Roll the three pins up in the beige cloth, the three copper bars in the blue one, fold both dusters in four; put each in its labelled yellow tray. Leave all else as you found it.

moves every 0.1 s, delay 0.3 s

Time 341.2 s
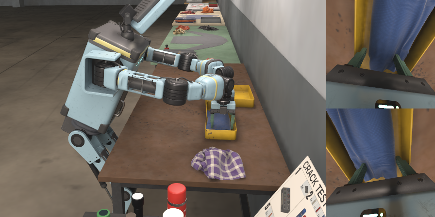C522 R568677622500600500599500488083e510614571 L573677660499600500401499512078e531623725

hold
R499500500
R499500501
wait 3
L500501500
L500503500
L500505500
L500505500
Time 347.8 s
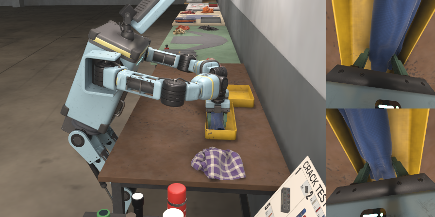C522 R562676623501600500599499488062e508613567 L566677661499600500401499513062e531625730

hold
hold
R500506499499500500514 L502505500500499499514
R502505499499500500508 L504504500500499499509
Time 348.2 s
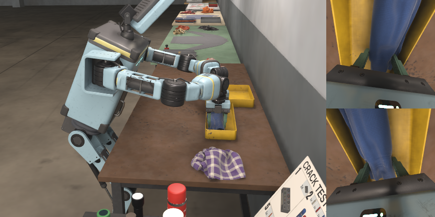C522 R562676623500600501599501488062e509614568 L566677661498600500401498513062e531625729

R503501499500499499500 L503502500
R501497500 L500499499
L500498500
hold
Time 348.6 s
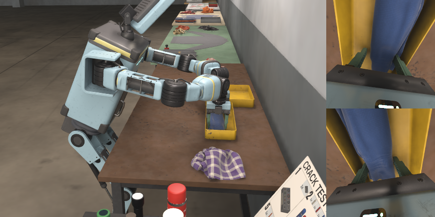C522 R562677622499600500599501488070e509614568 L567678661498600500401498512071e531625729

L501500500
hold
hold
hold
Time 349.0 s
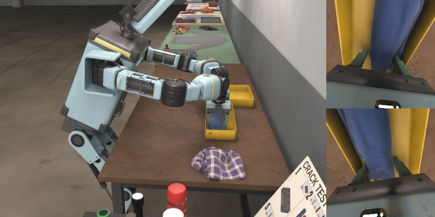C522 R562676622500600500599500489070e509614568 L567678661499600500401499512071e531625729

R500498500 L500498500
R501495500 L500496500
R501492500 L500492500
R501490500 L500490500500500499500
R500489500 L499490500
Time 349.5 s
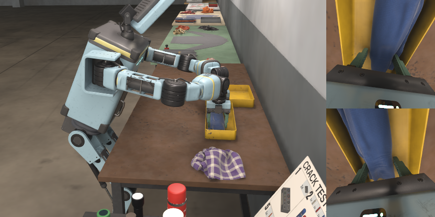C522 R562676622500600500599500489070e509614568 L567677661499600500401499512071e531625729

R499490501500501499469 L498491500500500499469
R497491501 L497491500
R495492501499500500460 L495492501500500500460
R493496501500500501460 L492496501500500500466
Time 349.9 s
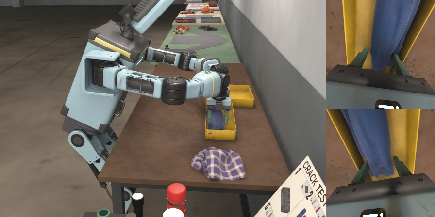C522 R563672622500600500599500488070e509612568 L567673661500600500401500512070e531623730

R492501502500500500467 L492501502500500500474
R492506502 L493506501
R494508501 L495508501
R497508500 L497508501
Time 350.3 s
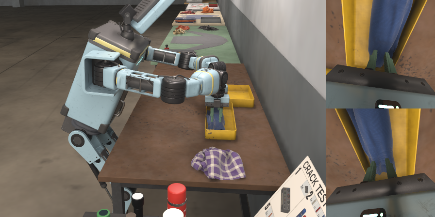C522 R560669623500600500599500488020e508610567 L564671661500600500401500512013e531622731

R500506500 L499506500
L500503500501500500497
R500501500 L500501500
L500500500500500500509
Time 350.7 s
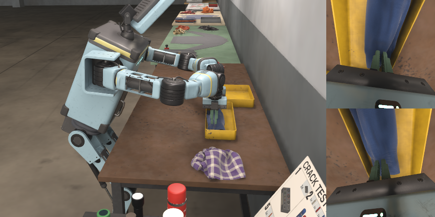C522 R558672623501600500599499488007e508612565 L562674662500600500401500512008e531624733

hold
hold
L500500500500500500497
hold
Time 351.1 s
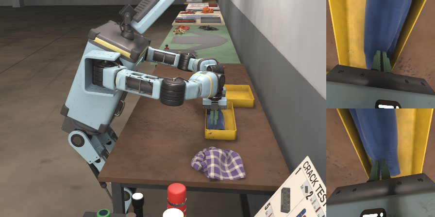C522 R558673623501600500599499488007e508612566 L562674661500600501401500512005e531624732

L500500500500500500509
hold
hold
L500500500500500500497
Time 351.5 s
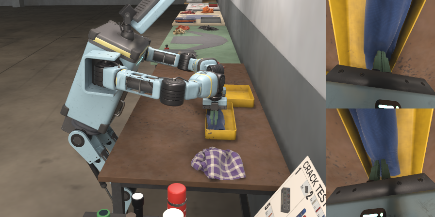C522 R558673623501600500599499488007e508612566 L562674661500600500401500512000e531624732

R500501500 L500501500
R500504500 L500504500500500500504
R500506500 L500507500
R500507500 L501507500
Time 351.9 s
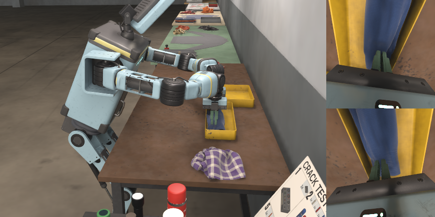C522 R558673623501600500599499488007e508612566 L562674661500600500401500512000e531624732

R500507500 L501507500
R500509500 L500509500
hold
hold
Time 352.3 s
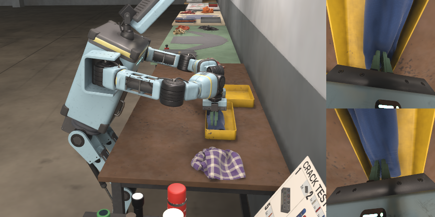C522 R558674623501600500599499488007e508613566 L562676661500600500401500512007e531625732

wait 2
R501508500 L502508500
R503508500 L504508500
R506508499 L506508499
R507508499 L507508499
R508508499 L508508500
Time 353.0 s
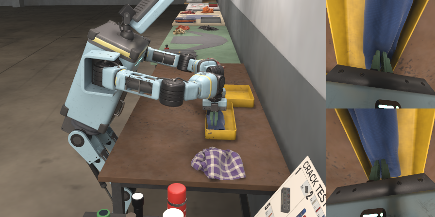C522 R558674623501600500599499488007e508613566 L562676661500600500401500512007e531625732

R508508499500500500500 L509508500
R509508498 L509508499
R508508498 L509508499
R508508498 L509508499
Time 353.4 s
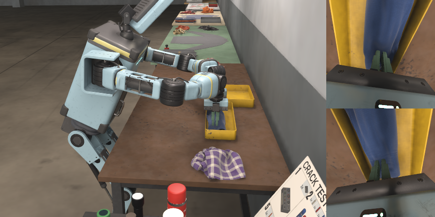C522 R560674623500600500599500488007e508613567 L564676661500600500401500512007e531625731

R508508498 L509508500
R508508498 L509508500
R508508498 L509508500
R508508499 L509509500
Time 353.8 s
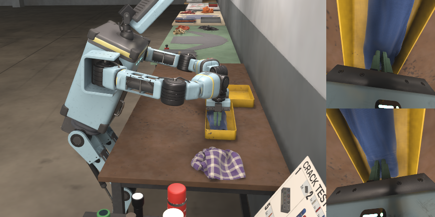C522 R562674623500600500599500488007e509613569 L566676661500600500401500512007e531624729

R508508499 L509509500
R508508498 L508508500
hold
hold
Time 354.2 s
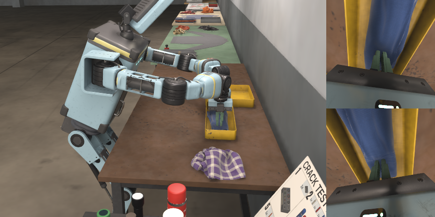C522 R565674623500600500599500488007e510613570 L569676660500600500401500512007e531624728

hold
R503508499 L503508500
R505507499 L505508500
R507507498 L507507500
R508507498 L508507500
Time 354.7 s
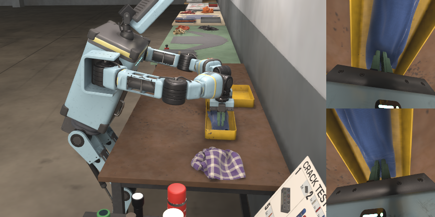C522 R566674623500600500599500488007e510613571 L570676660500600500401500512007e531624727

R507506499 L508507500
R507506499 L508507500
R507506499 L509506499
R507506498 L509506499
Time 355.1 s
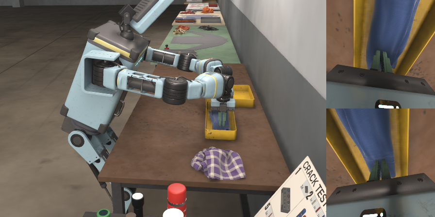C522 R568674622500600500599500488007e511613572 L572676660500600500401500512007e531623725

R507506498 L509506500
R507506499 L508506500
R507506499 L508506500
R507506499 L508506499
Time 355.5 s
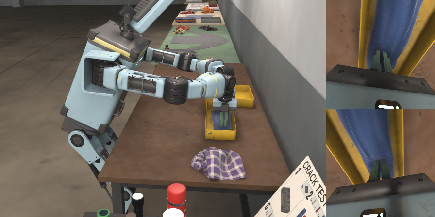C522 R570674622500600500599500488007e511613573 L575676660500600500401500512007e531622723

R507506498 L508506499
hold
hold
hold
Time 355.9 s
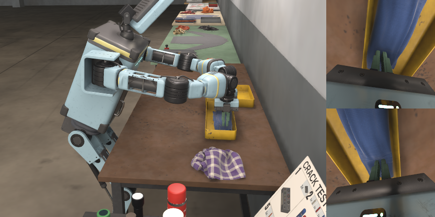C522 R572674622500600500599500488007e512613575 L577676660500600500401500512007e531622721

hold
R501507499 L502507501
R500508499 L500508501
R498509500 L498509501
R496510500 L496510501
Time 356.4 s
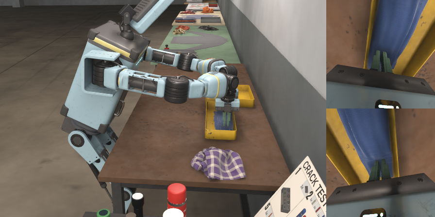C522 R573674622500600500599500488007e512613575 L578676659500600500401500512007e531622721

R493510500 L494510501
R491510500 L492510502
R491510500 L491510502
R491511500 L491510502
